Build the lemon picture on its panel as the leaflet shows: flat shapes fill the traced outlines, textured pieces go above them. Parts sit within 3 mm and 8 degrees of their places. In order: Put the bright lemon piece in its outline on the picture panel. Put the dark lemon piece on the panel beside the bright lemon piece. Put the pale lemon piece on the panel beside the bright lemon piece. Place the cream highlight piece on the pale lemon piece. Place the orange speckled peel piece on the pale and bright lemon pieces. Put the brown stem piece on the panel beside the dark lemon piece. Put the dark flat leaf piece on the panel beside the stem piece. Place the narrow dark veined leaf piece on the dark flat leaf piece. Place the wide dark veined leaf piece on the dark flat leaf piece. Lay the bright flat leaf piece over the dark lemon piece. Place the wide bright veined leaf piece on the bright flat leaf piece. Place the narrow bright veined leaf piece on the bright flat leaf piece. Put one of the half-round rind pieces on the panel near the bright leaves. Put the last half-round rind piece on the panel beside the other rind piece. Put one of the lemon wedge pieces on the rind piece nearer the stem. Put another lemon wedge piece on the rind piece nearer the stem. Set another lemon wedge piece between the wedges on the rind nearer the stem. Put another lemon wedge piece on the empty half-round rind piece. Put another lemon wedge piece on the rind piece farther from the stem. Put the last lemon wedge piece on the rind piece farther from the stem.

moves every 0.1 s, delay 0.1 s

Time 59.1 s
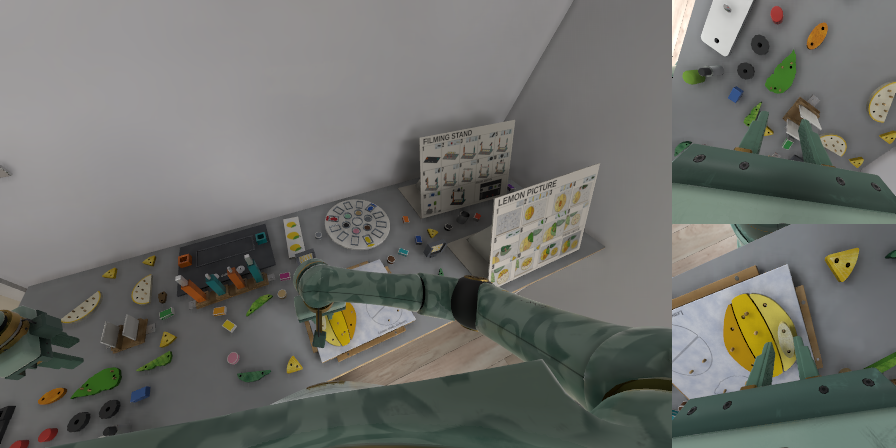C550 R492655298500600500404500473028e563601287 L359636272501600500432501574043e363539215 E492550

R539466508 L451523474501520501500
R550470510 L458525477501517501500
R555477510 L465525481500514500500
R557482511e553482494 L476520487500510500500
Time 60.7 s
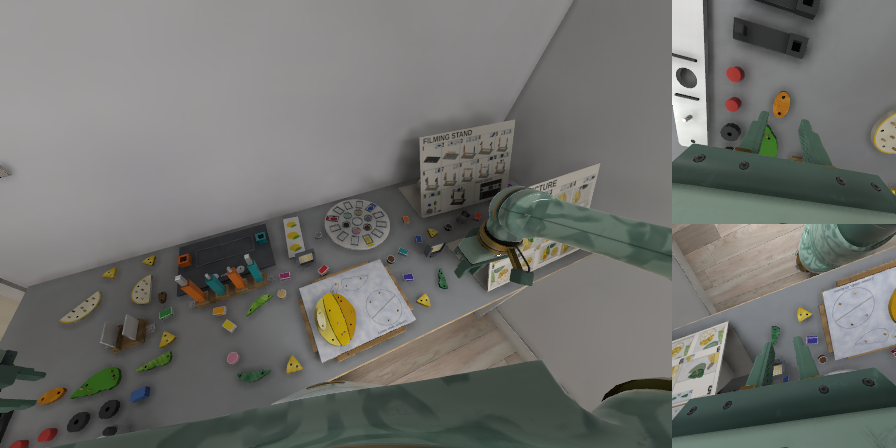C550 R583623315500600500404500474028e633554264 L334653259500600500461500592043e363547218 E492550

R522495504
R511497502
hold
hold
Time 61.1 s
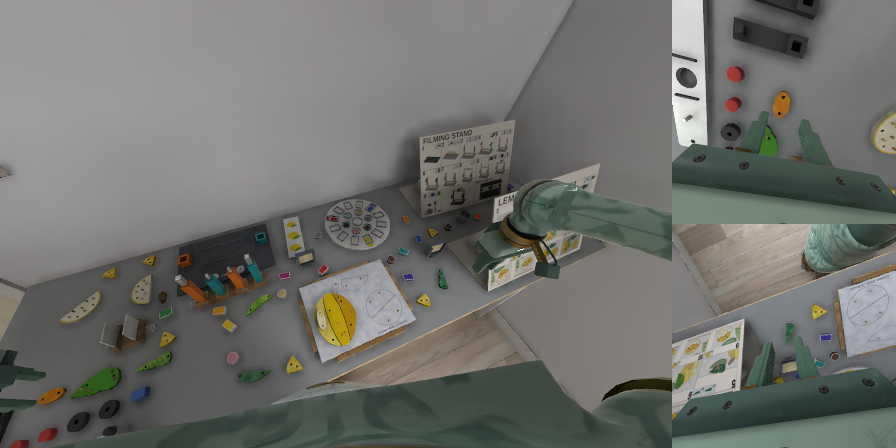C550 R590622316500600500404500474028e635550262 L334653259500600500461500592043e363547218 E492550

hold
L499507498
L499514496
L499519495
L499521496
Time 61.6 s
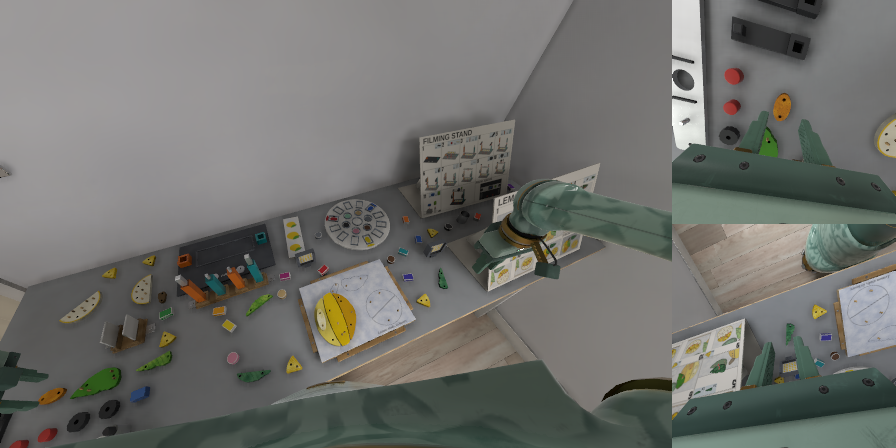C550 R589622316500600500404500474028e635550262 L334656258500600500461500592043e363549219 E492550

L499520498
L500516499
L501510500
L500505500
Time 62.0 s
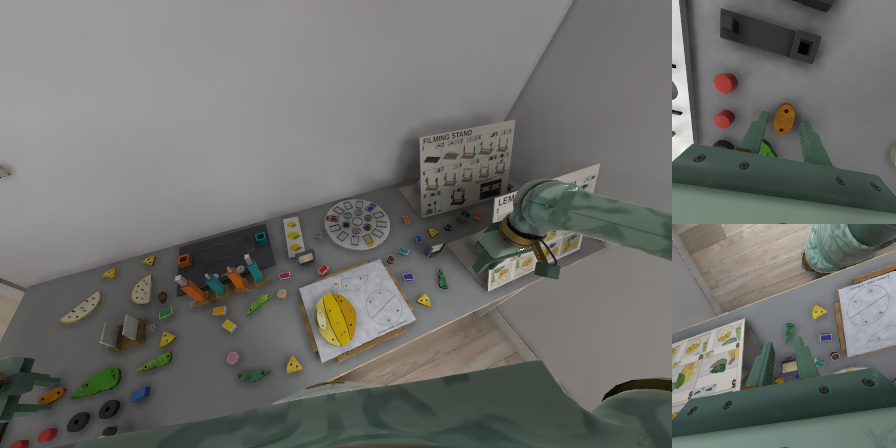C550 R589622316500600500404500474028e635550262 L333665257500600500461500592043e364556222 E492550

L500502499
hold
hold
hold
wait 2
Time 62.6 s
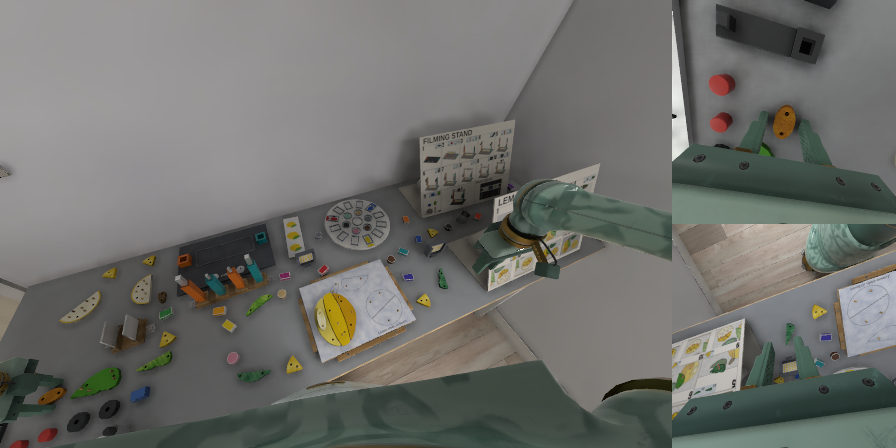C550 R589622316500600500404500474028e635550262 L334666257500600500461500592043e364556222 E492550

hold
L499500501
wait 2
L500499500500501500470
hold
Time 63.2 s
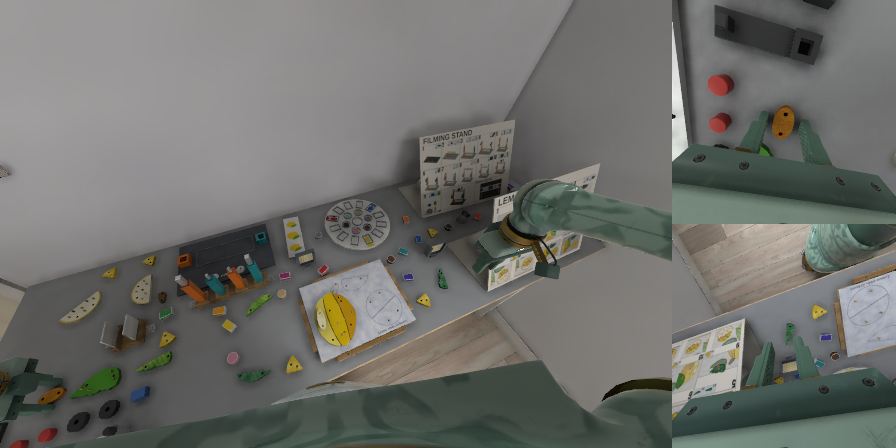C550 R589622316500600500404500474028e635550262 L333666257500600500461500592037e364556222 E492550

L500500500500500500500
L500500500
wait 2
L500499500
L500494500
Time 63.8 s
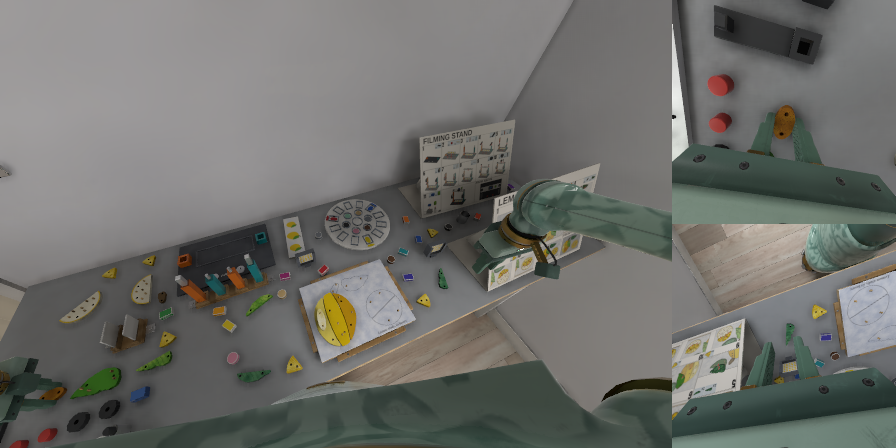C550 R589622316500600500404500474028e635550262 L333666257500600500461500592025e364556222 E492550

L501488500
L505480500500499500500
L511474502500497500500
L523466505500494499500
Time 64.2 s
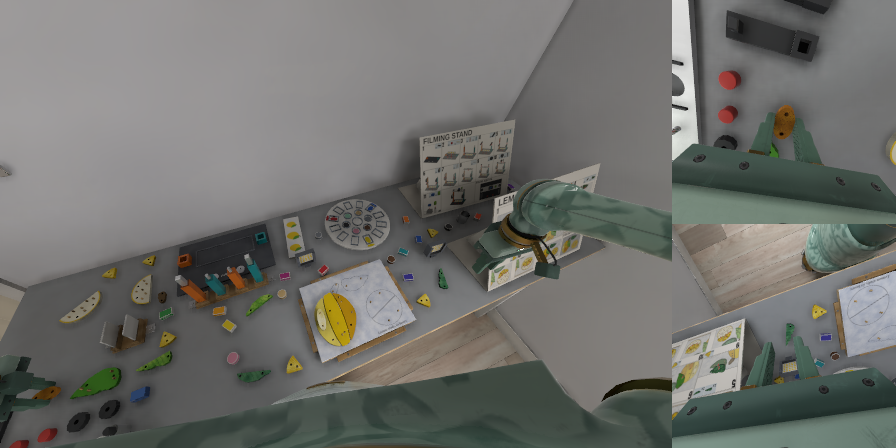C550 R589622316500600500404500474028e635550262 L335658258499600500460500591025e363549219 E492550

L537461508500490499500
L550468510500487500500
L558480511500485499500
R500500500 L563491512499484499500
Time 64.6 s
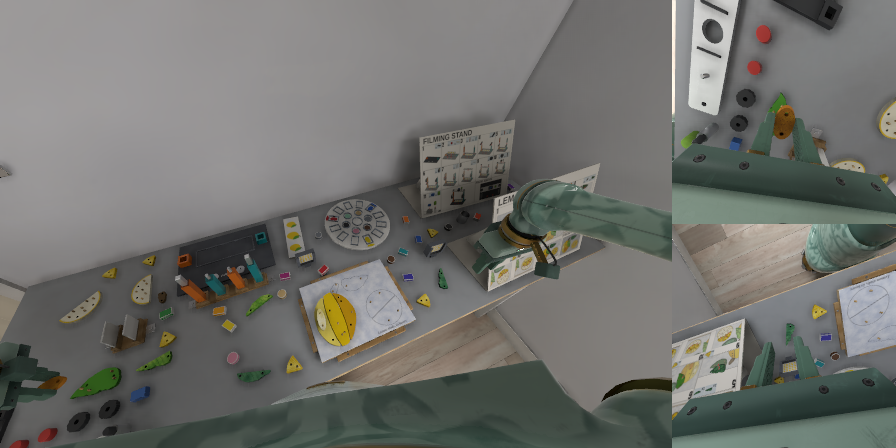C550 R589622316500600500404500474028e634550262 L351646261499600501447499585025e363539214 E492550

L564496513499483499500
L565499513500483499500
L564499513500484500500
L564499513500484500500
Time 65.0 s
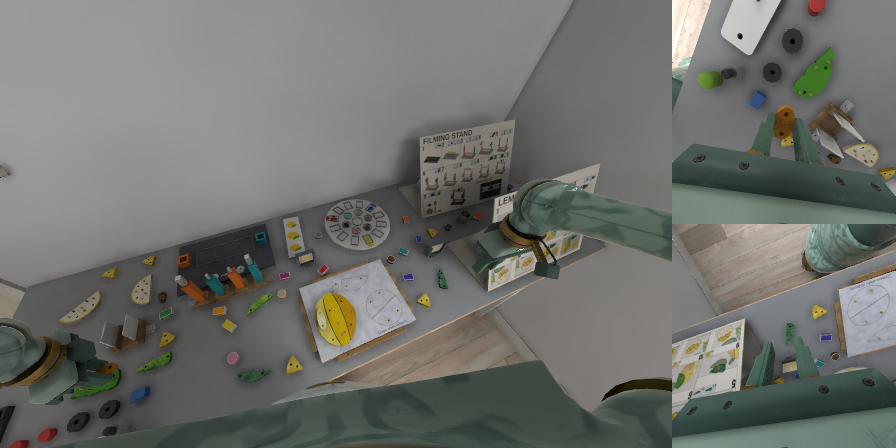C550 R589622316500600500404500474028e635550262 L378644267500600500428500569025e363540215 E492550

L563499513500483500500
L563499513500483499500e504532525
L563499512500483499500e508535531
L563499513500484500500e512539536
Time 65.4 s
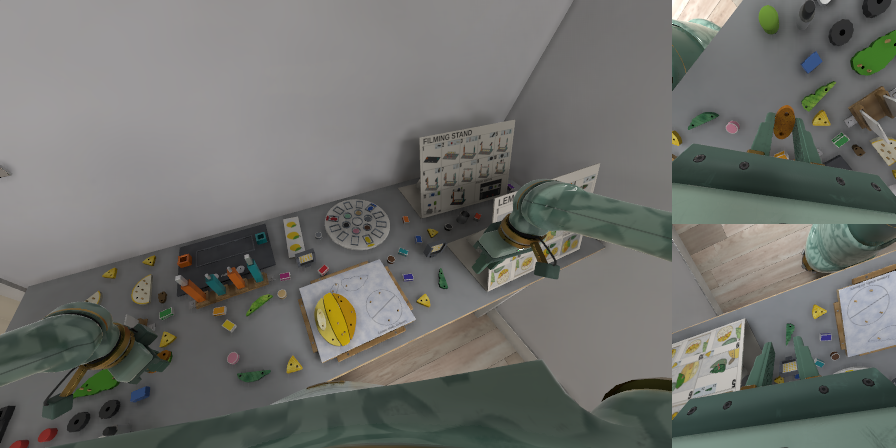C550 R589622317500600500404500474028e635550262 L405644272500600500413500550025e364553223 E492550

L564500512499484500500e518543539
L563499513500483500500e524543542
L563499512500483500500e530541543
L563499512500484500500e536538545
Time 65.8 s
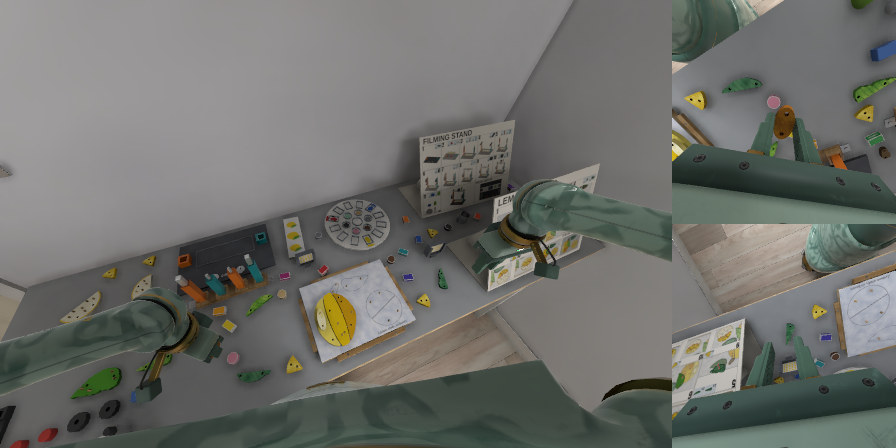C550 R589622316500600500404500474028e635550262 L432644278500600500404500528025e371570240 E492550

L564499512500483500500
L563500512500483500500
L563499513500483499500
L563499512501484499500
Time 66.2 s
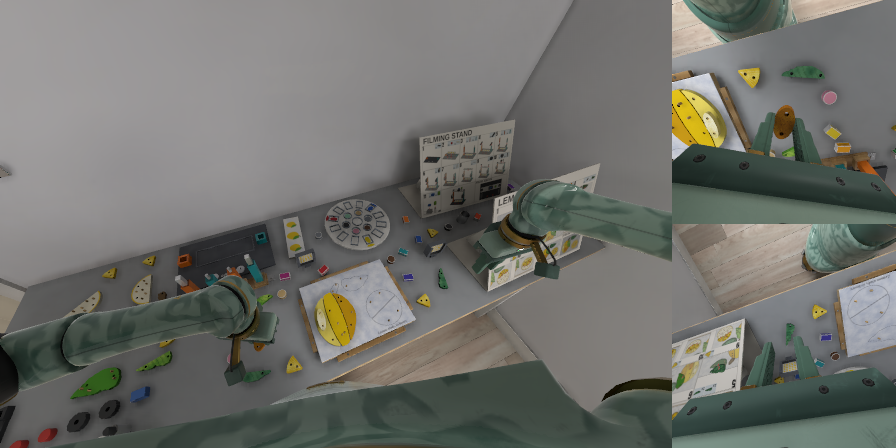C550 R589622316500600500404500474028e634550262 L463644284500600500400500501025e394587263 E492550

L563500512501484500500
L563502512500484500500
L561506512500484499500
L554513510501486499500
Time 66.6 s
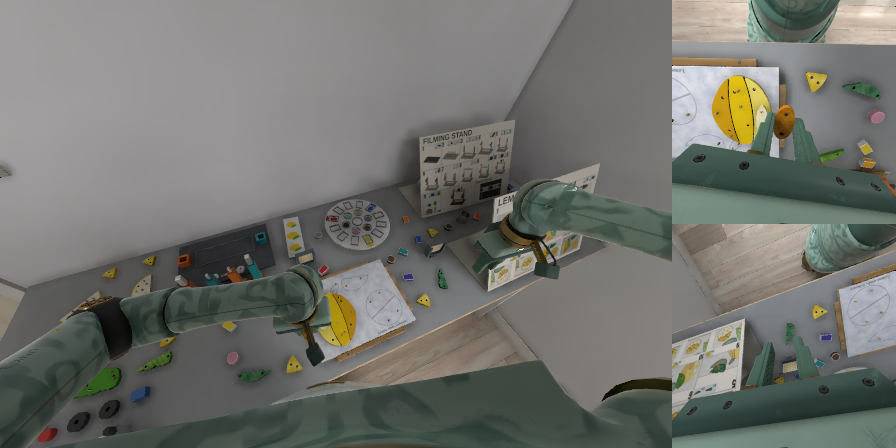C550 R589622316500600500404500474028e634550262 L486645289499600499402499480025e413592274 E492550

L544519508501488499500
L529519505501492499500
L515516503501495499500
L505512501
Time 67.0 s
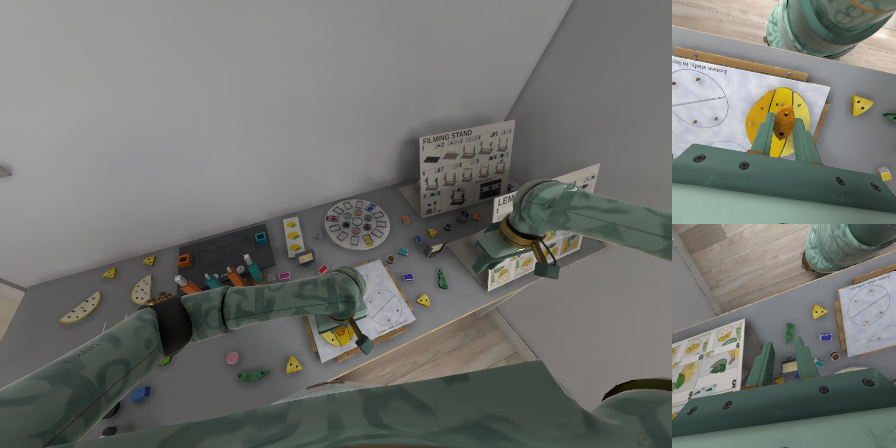C550 R589622316500600500404500474028e634550262 L503653292499600500406500465025e433596276 E492550

L501508500
L500505499
L499503500
hold
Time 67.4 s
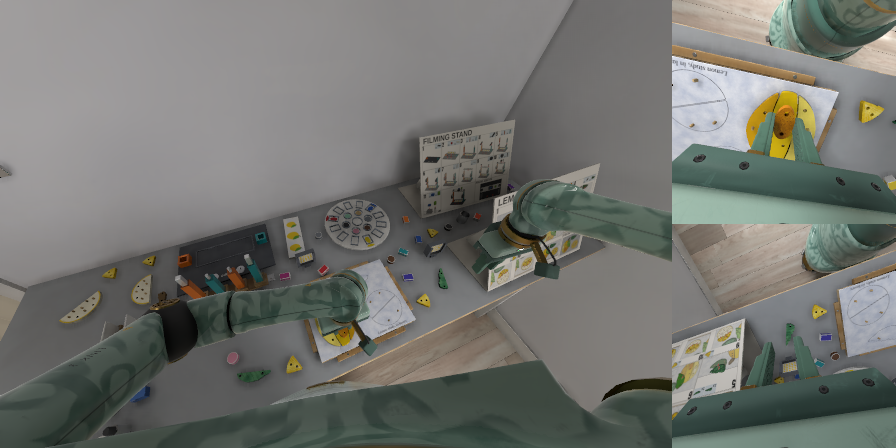C550 R589622316500600500404500474028e634550262 L503656292500600501407500464025e434597275 E492550

hold
L500500499
hold
hold
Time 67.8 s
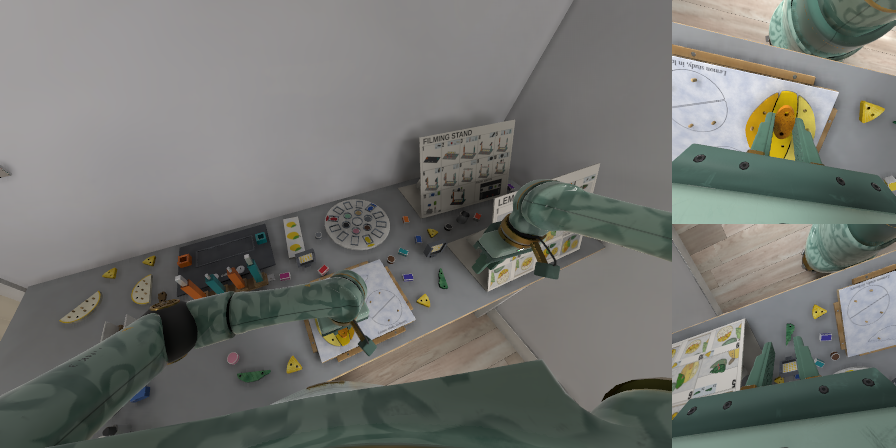C550 R589622316500600500404500474028e634550262 L503656292500600501407500464025e434597274 E492550

hold
L499502501499499500500
L498504501
L498505500500499500500
L499505500
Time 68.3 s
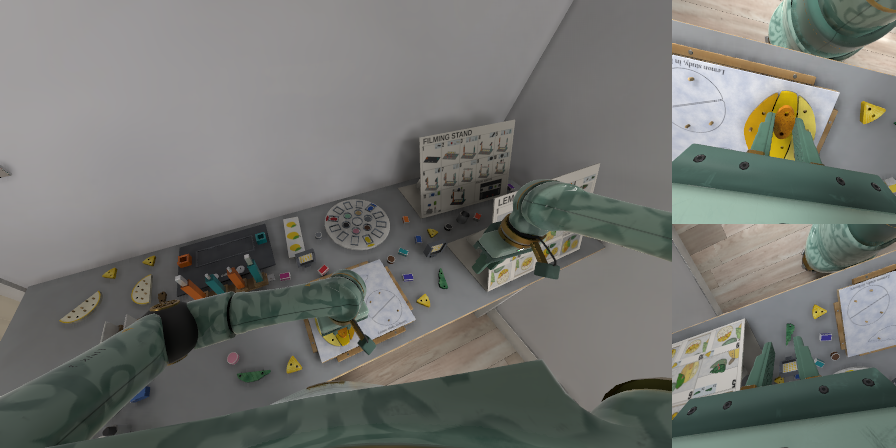C550 R589622316500600500404500474028e634550262 L503657292500600500407500464025e434597274 E492550

L500504500500499500500
L500503501
L499503501
L499503501
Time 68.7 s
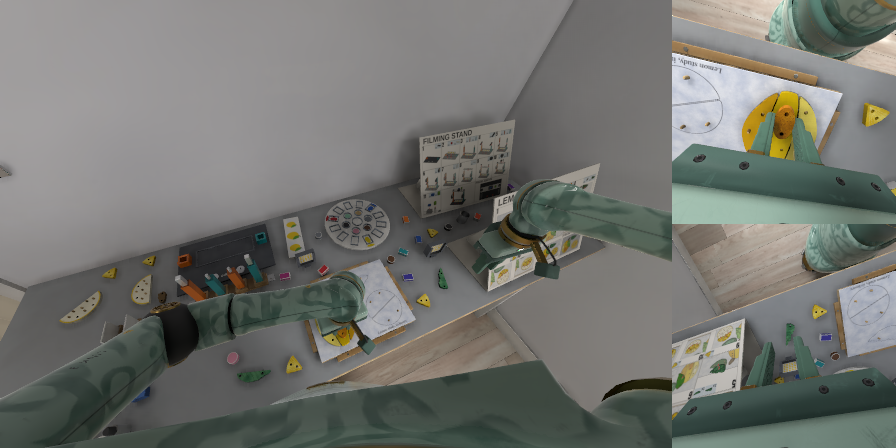C550 R589622316500600500404500474028e634550262 L503659293500600500407500462025e434598274 E492550

L499504500
L500504499
L500503499
hold
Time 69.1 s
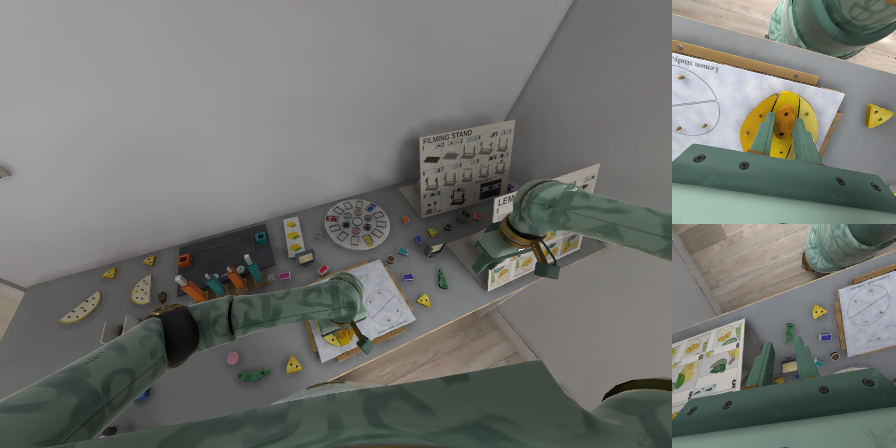C550 R589622316500600500404500474028e634550262 L502661293500600500407500463025e434599273 E492550

hold
hold
L500499500500500500510
L500499500500500500509
hold
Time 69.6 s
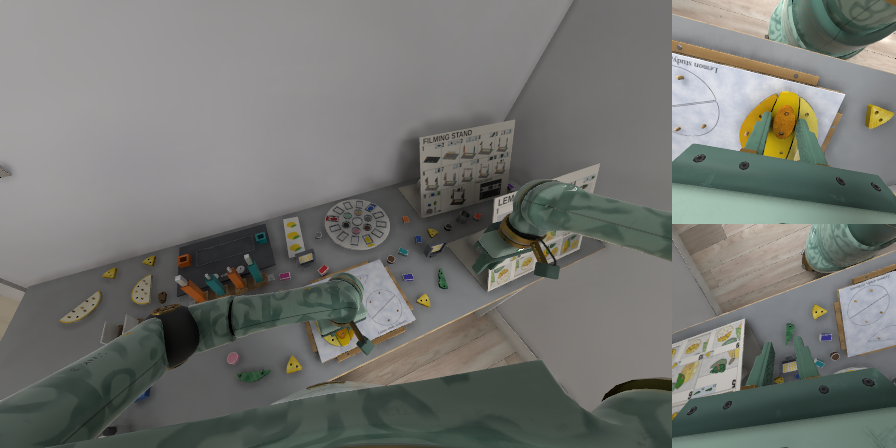C550 R589622316500600500404500474028e634550262 L502661293500600500407500463034e434599273 E492550

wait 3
L500497500
L500491500
L496485498500502500500
L490481496500505500500e488496502
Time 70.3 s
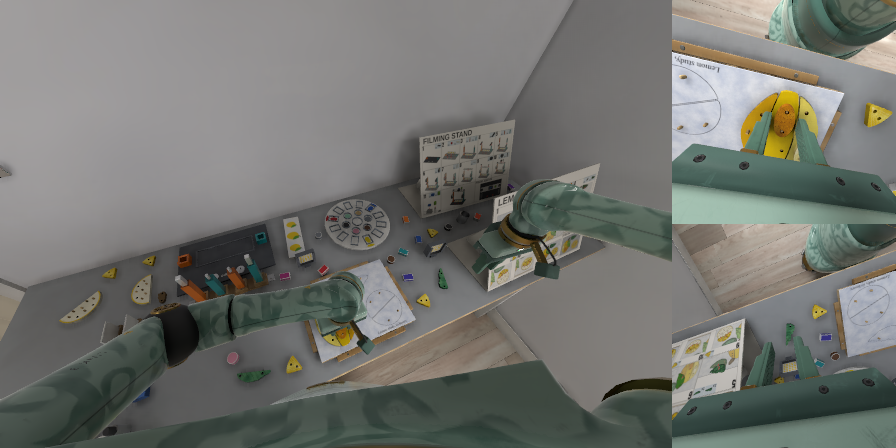C550 R589622316500600500404500474028e634550262 L502659293500600500407500462034e434598274 E492550

L479475493500511500500
L465469488500519500500
L452471485500526500500
L444479484499530500500
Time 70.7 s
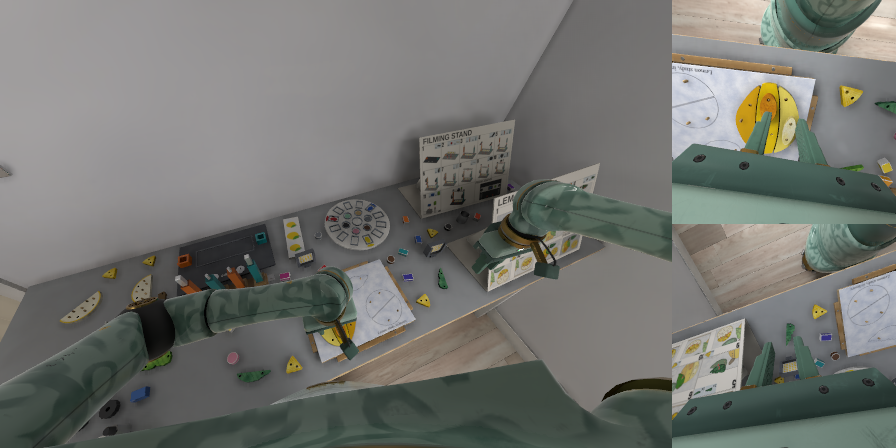C550 R589622316500600500404500474028e634550262 L494649290500600500402501478034e423595275 E492550

L441488484499532501500
L439494486499533501500e444486472
L438497488499533501500
L438499490500533500500
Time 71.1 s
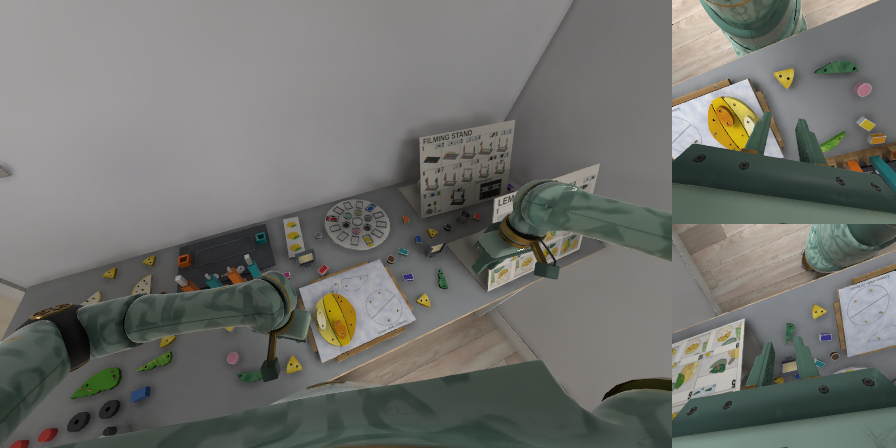C550 R589622316500600500404500474028e634550262 L466642283501600500404501530034e394586264 E492550

L437500493500534500500
L437501495500534501500
L437500498500535501500
L437500500500536500500
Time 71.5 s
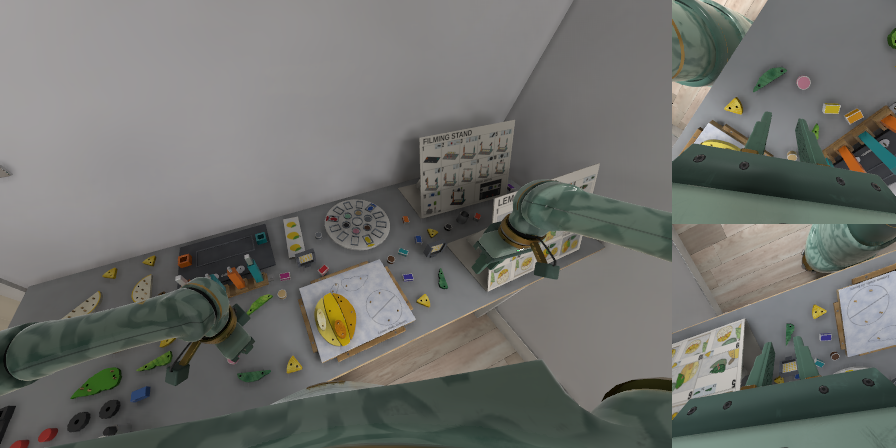C550 R589622317500600500404500474028e635550262 L443642280500600500426500567034e378577251 E492550

L437500504500536500500
L438501508500537500500
L439500511500538500500
L440500515500539500500
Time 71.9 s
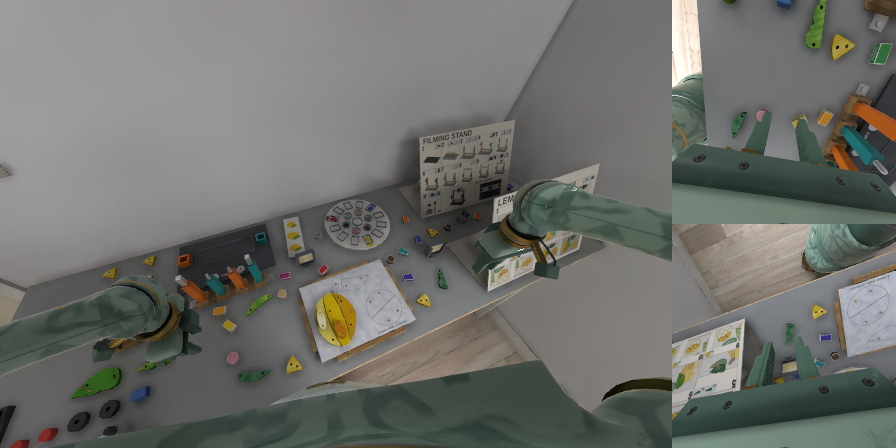C550 R589622317500600500404500474028e635550262 L413642282501600500477500597034e366560233 E492550

L443500519500539500500
L447500522501539500500
L451500526501540500500
L454500530501540500500
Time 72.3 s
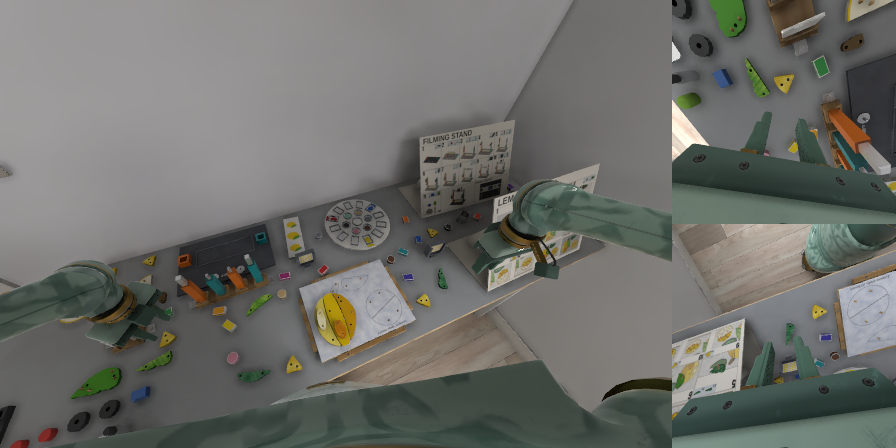C550 R589622317500600500404500474028e635550262 L390642291501600500533500594034e365556232 E492550

L460500535501539500500
L465501539501540501500
L472507540500536501500
L480516537500528501500
